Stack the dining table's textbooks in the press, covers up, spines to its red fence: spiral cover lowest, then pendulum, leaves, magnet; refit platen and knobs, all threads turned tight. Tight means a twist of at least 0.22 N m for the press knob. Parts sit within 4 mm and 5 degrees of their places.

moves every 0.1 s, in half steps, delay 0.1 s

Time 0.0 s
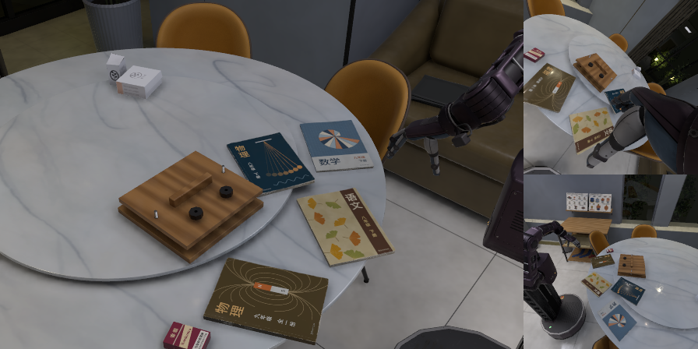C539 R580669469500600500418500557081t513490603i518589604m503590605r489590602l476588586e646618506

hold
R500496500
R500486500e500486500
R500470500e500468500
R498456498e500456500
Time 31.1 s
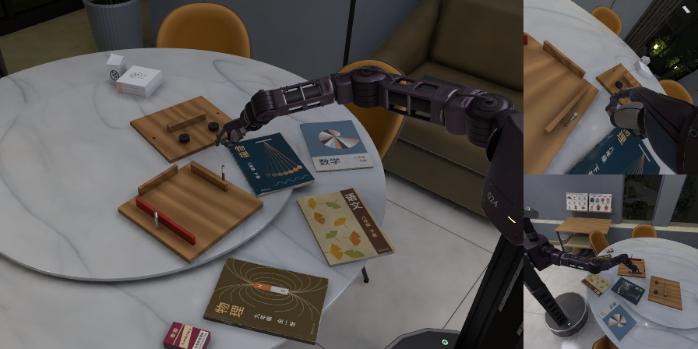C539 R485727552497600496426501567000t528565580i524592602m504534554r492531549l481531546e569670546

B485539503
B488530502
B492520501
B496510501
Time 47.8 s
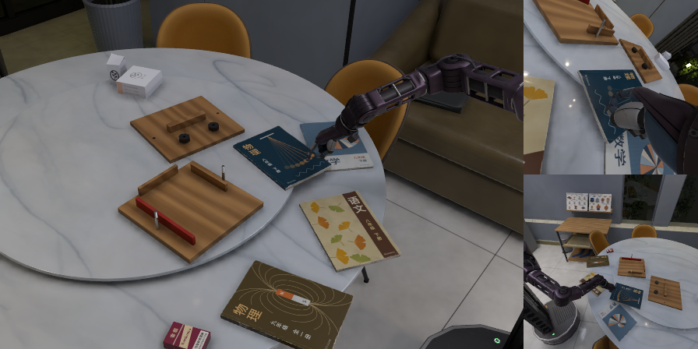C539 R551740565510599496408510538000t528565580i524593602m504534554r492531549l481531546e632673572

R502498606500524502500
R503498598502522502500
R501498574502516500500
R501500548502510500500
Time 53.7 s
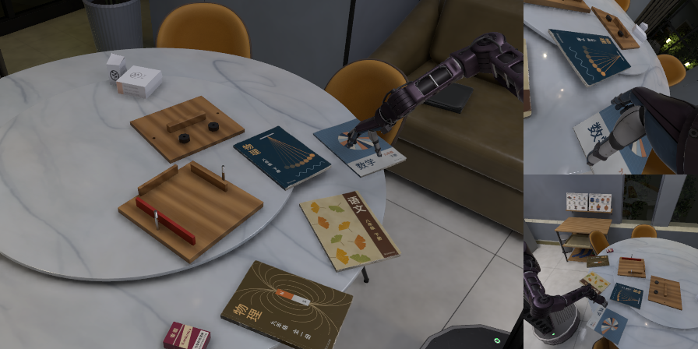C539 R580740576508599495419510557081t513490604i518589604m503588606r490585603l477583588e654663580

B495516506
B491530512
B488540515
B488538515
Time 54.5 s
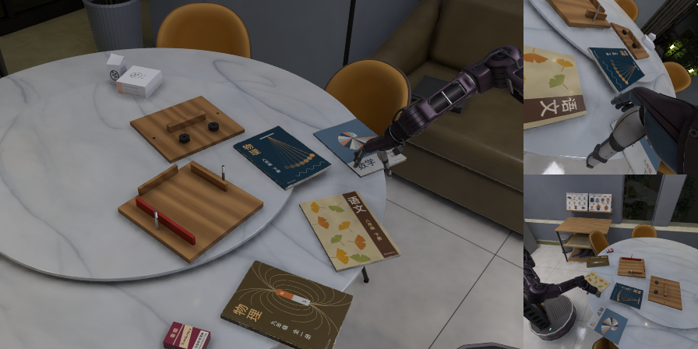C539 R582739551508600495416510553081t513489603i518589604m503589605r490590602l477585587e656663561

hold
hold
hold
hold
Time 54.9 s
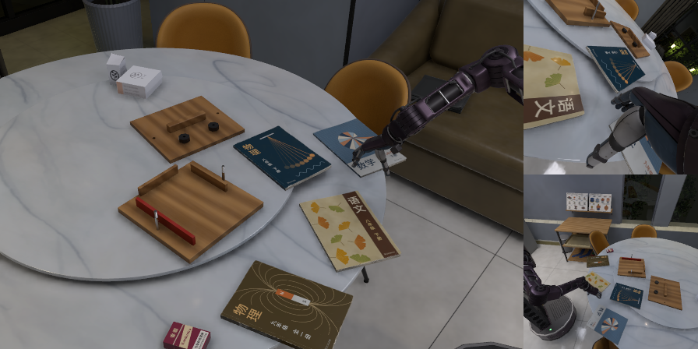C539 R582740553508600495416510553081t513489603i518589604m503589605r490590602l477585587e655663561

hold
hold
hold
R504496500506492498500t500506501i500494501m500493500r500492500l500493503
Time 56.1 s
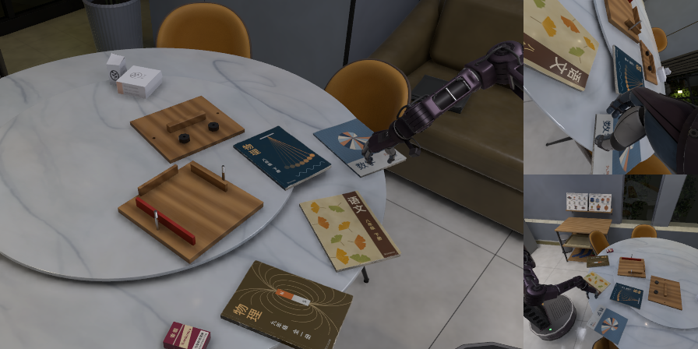C539 R589736558521592534402517514039t513514605i518565606m504565606r490565602l477565592e658660562

R529496514536450473500t500503500
R529498514536452473500t501512498i500492499m500495499
R529498514534452471500t500500501i500499500m500499500
R531500516534450469500t500498500
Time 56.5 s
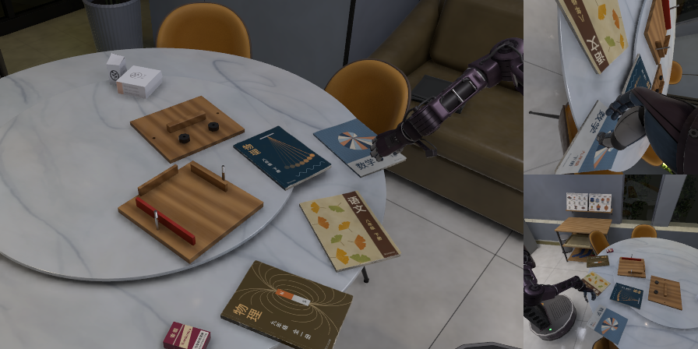C539 R595735563519575563408535485027t513520604i518559605m504561605r490561602l477563592e660658562

R531502516534450469500t499494501
R531504516534452469500
R531506518534452467500
R531510518534452467500
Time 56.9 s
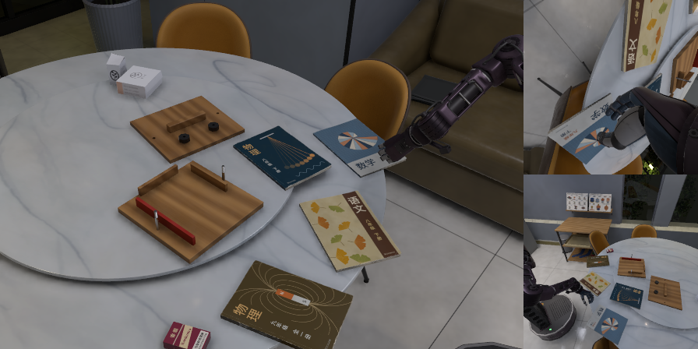C539 R601734567506554584427560467030t513518604i518560605m504561605r490561602l477563592e662656562

R531510518534454467500
R533512518534454466500
R533512520533454464500
R533514520533454462500
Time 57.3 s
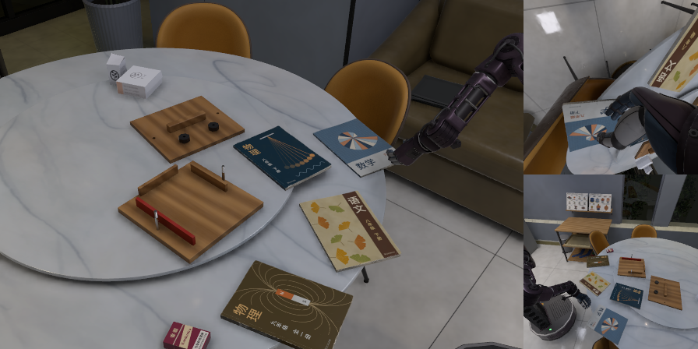C539 R608736572483531593461585465030t512518605i518560605m504561605r490561602l477563592e663655562

R531516520531456464500
R531520518531458464500
R529526516530462468500
R525542510528470478500
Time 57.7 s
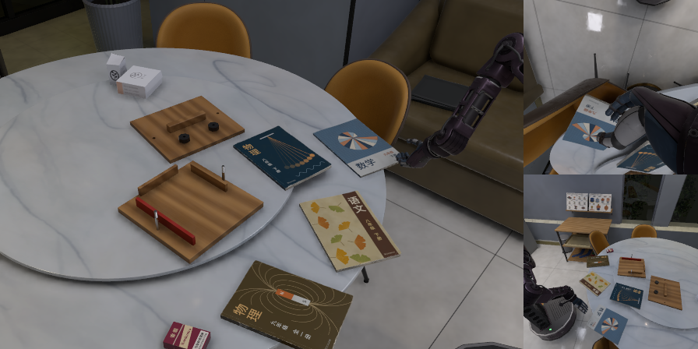C539 R614740576460517590495598479030t512518605i518560605m504561605r490561602l477563592e662656562

R518558503523482488500
R512572495520492499500
R505572492516498505500
R505562490513500507500
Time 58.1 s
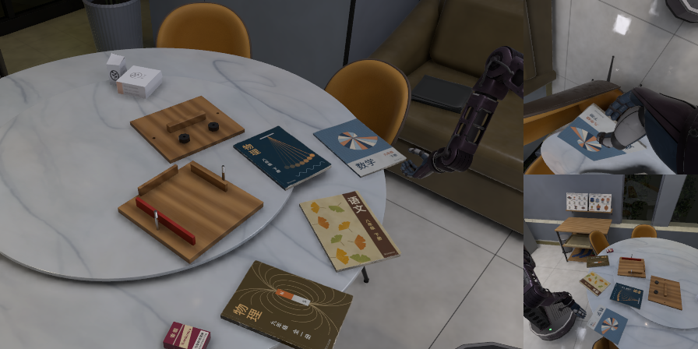C539 R617750577450507587503600493030t512518605i518560605m504561605r490561602l477563592e659666562

R503540492508500505500
R502520494
hold
hold
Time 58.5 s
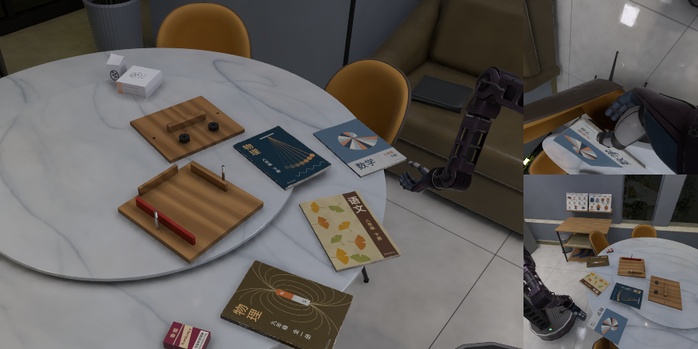C539 R617759576450500587500600500030t512518605i518560605m504561605r490561602l477563592e656677560

hold
hold
hold
R500498500
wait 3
R496498504
R491498513
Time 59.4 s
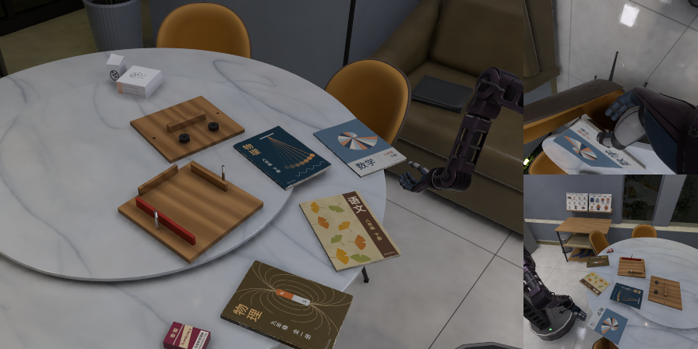C539 R617759576450500587500600500030t512518605i518560605m504561605r490561602l477563592e656677560

R486498523
R482498531
R478500536
R477500538
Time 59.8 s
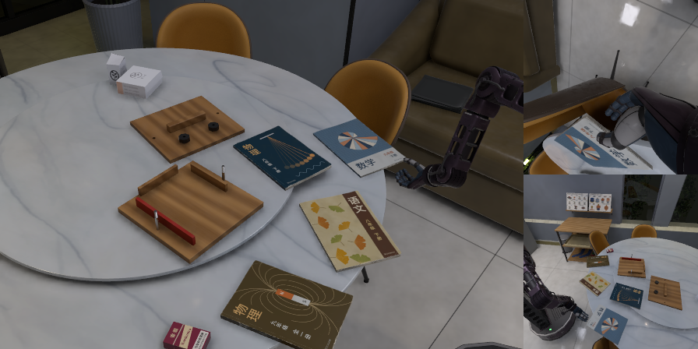C539 R615759581450500587500600500030t512518605i518560605m504561605r490561602l477563592e656676560

R475498538
R478498534
R484498525
R489500517
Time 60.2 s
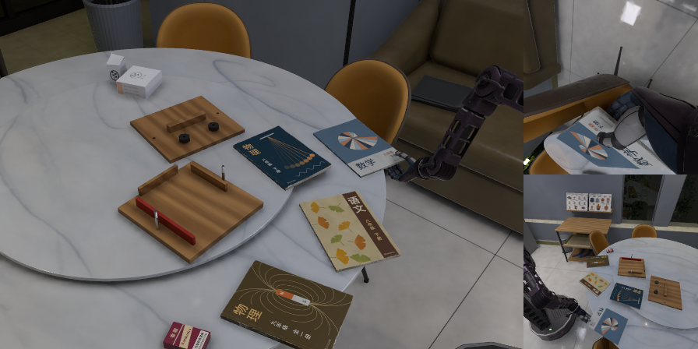C539 R610759589450500587500600500030t512518605i518560605m504561605r490561602l477563592e655676560

R495500508
hold
R500498498
hold
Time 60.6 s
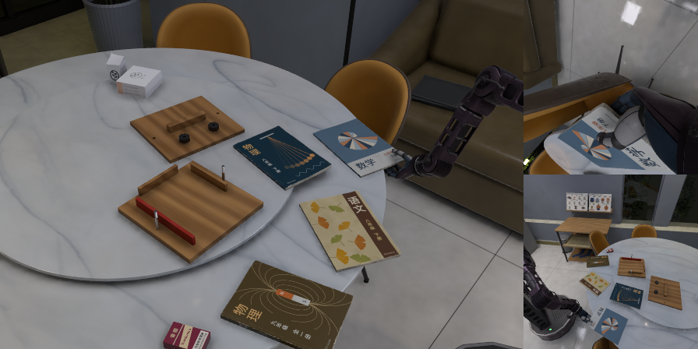C539 R608759591450500587500600500030t512518605i518560605m504561605r490561602l477563592e655676560

hold
Rt500506500i500495500m500495500r500495500l500495500
hold
Ri500494500m500495500r500495500l500495500
Rt500504500i500494500m500495500r500495500l500495500
Rt500504500i500494500m500495500r500495500l500495500
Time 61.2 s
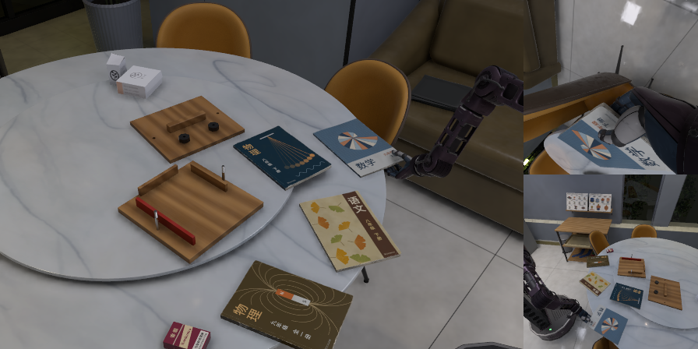C539 R608759591450500587500600500019t513524605i518554606m504555605r490556602l476557592e655676560

Rt500504500i500494500m500495500r500495500l501495500
Rt500505500i500494500m500494500r500495500l501495500
Rt500505500i500499500m500494500r500495500l500495500
Rt500505500i500500499m500494499r500495500l500495500
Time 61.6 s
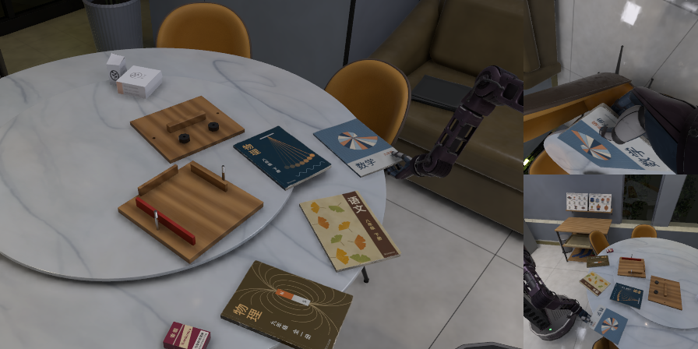C539 R608759591450500587500600500009t513528605i518549606m504550606r490550602l477552592e655676560

Rt500505500m500499499r500495500l500495500
R500492498t500507498i500495499m500497499r500499499l500494500
R500482498t502521490i499487495m500493496r500496498
R500464498t505533480i498480491m501489494r501494497l501497499
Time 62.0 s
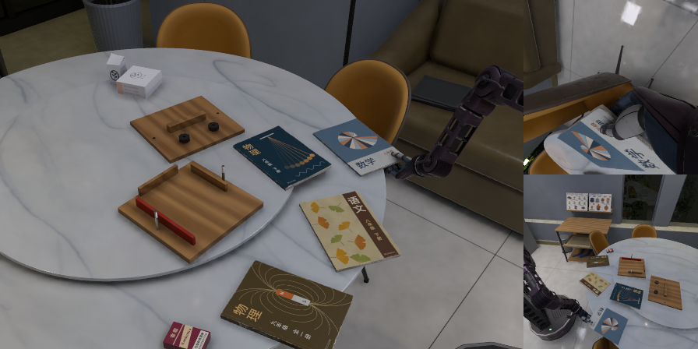C539 R608759591450500587500600500004t513531605i518548605m503548606r489547603l476546592e655675560

R500444498t506537476i498480490m501488494l502496499
R500428500
R500416498
R500406498
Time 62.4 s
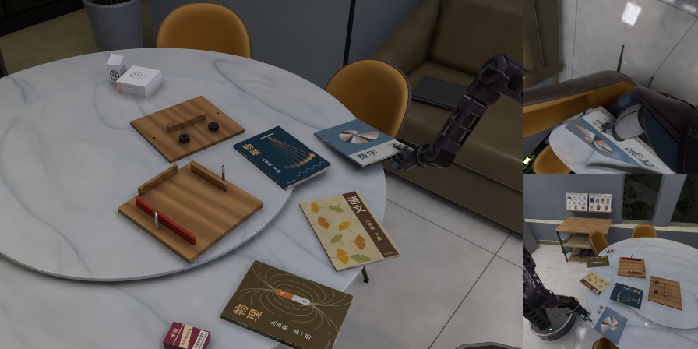C539 R608749591450500587500600500001t513532604i519545605m505546605r490546602l477544592e658667562

R500396500e536426503
R500392500e542426499
R500390498e546428495
R498388498
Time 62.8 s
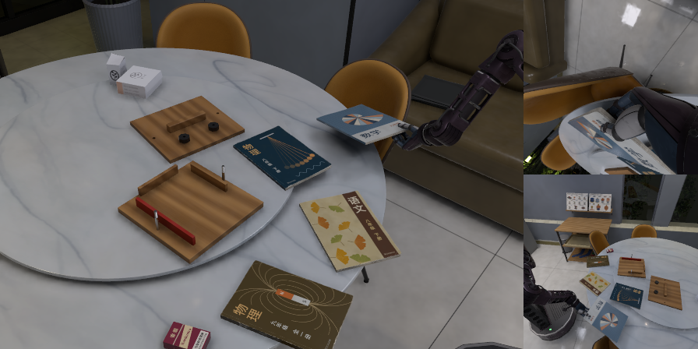C539 R608729591450501587501600499001t513532604i519545605m505546605r490546602l477543592e665651562

R498392500
R500410500
R500432498
R498460498
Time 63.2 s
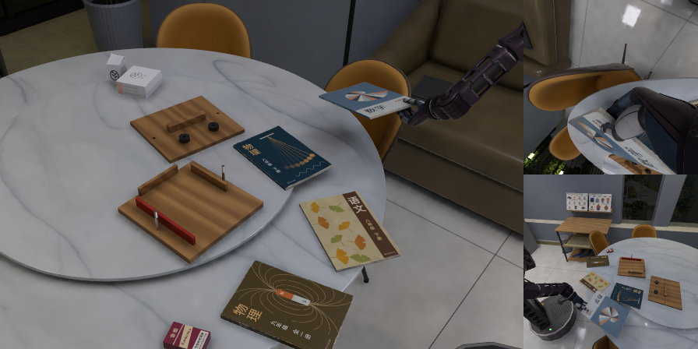C539 R609708591450501587501600499001t513532604i519545605m505546605r490546602l477543592e674636560

hold
hold
R500498498
Rm499489495l502498499
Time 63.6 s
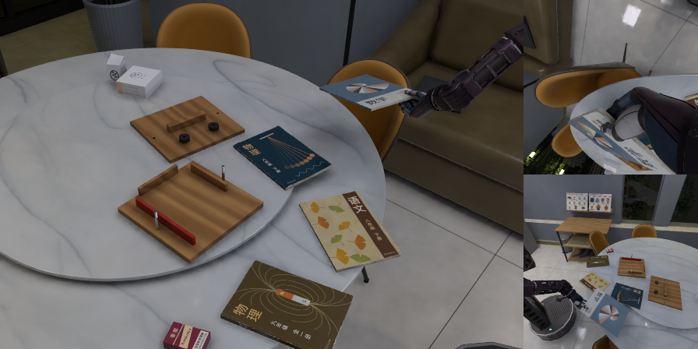C539 R608703591450501587501600499001t513532604i519545605m505546605r490546602l477543592e675633558

hold
R500498498502500504500
B502501503
R500498498502500502500 B509504514
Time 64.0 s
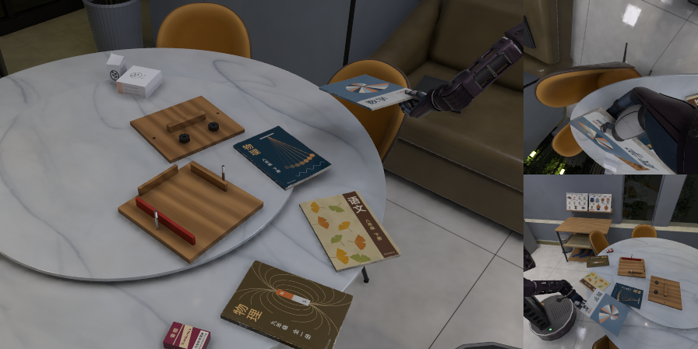C539 R608703591450500587500600500001t513532604i519545605m503546605r490545602l478543592e675633558

B519508529
B529512543
B537515555
R494498494 B543518564
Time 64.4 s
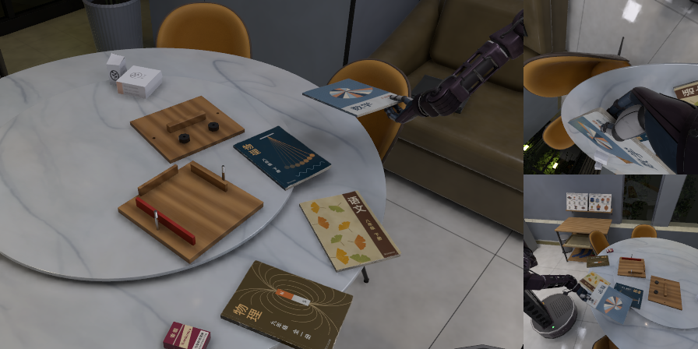C539 R586703577442500581500600500001t513532604i519545605m503546605r490545602l478543592e651634549

B547521570
B549522573
Rm501490495l500499499 B547521571
B545520568
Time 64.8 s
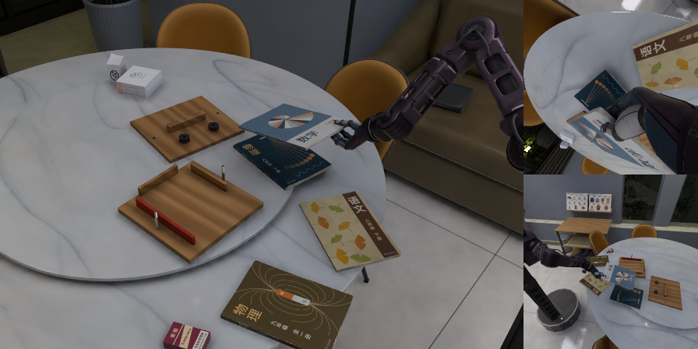C539 R548703546428500570500600500001t513532604i519545605m503546605r490545602l478543592e622633533

B540518560
B532514549
B524510536
B514506522
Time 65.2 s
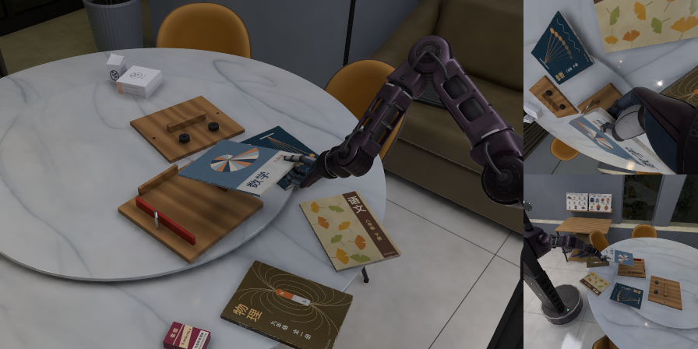C539 R516703507417500555500600500001t513532604i519545605m504546605r490545602l477543591e592634509

hold
hold
hold
hold
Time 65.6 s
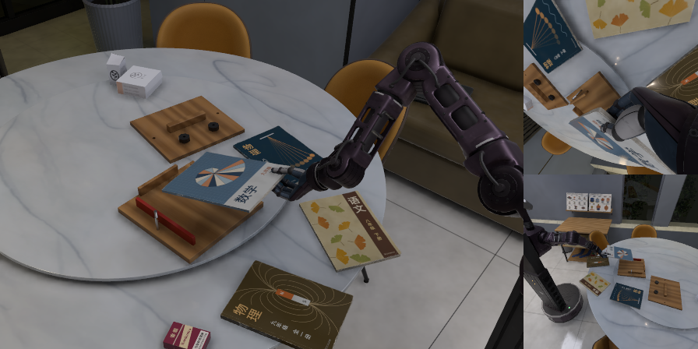C539 R512703499415500552500600500001t513532604i519545605m505546605r490545602l477543591e586633503

hold
hold
hold
hold
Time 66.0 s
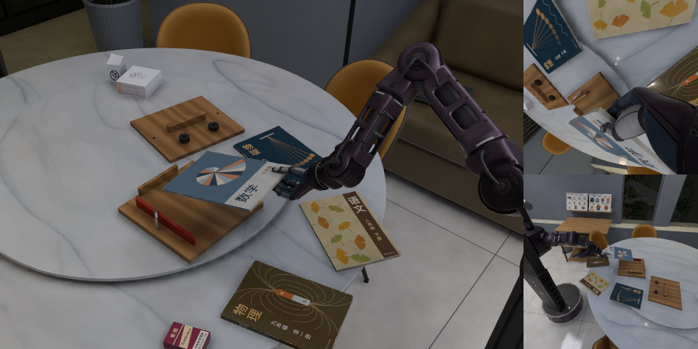C539 R512703499415500552500600500001t513532604i519545605m505546605r490545602l477543591e586634503

R494500498500502502500
R486504499500506502500
R474508500500512502500
R468508500500514502500
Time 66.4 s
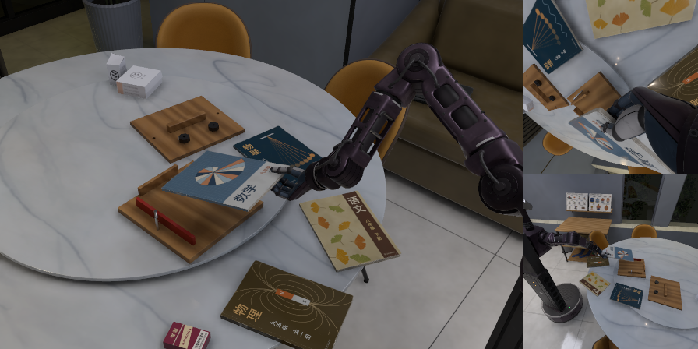C539 R510703500416500554500600500001t513532604i519545605m505546605r490545602l477543591e585635503

R472508500500512502500
R482504499500508502500
R492500499500504502500
hold
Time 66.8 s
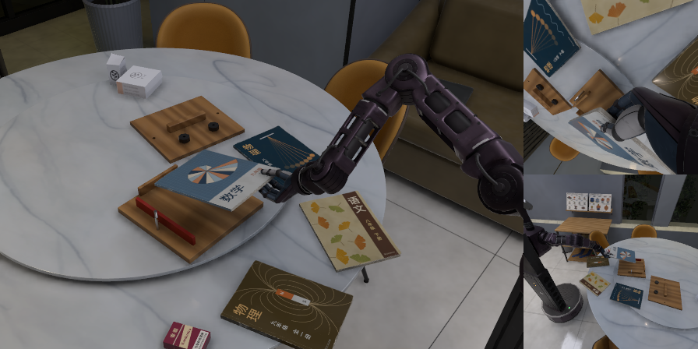C539 R505705501420500561500600500001t513532604i519545605m505546605r490545602l477543591e580640502

hold
hold
hold
R494508502
